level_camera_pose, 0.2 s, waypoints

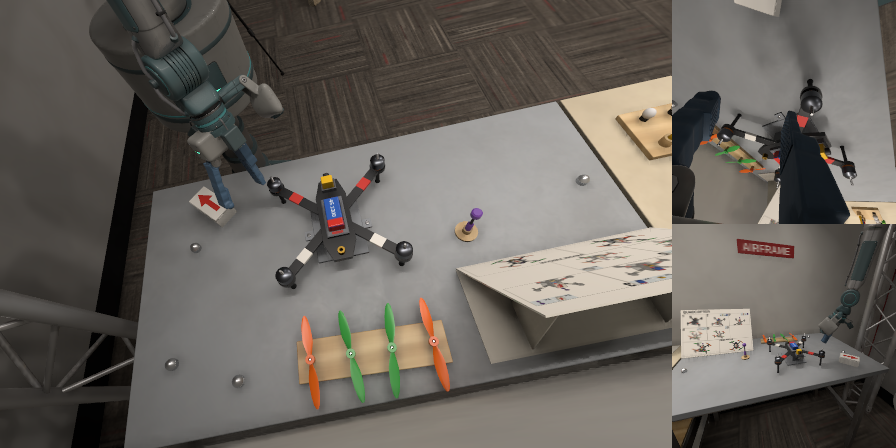R -241 540 390, 23 94 -25, 61 6 79, 73. Base. Camera 684, -11 89 45, 99 12 0
R440635348523594475561506579073 B500500500

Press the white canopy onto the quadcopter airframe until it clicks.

R427636352534590472553506585073
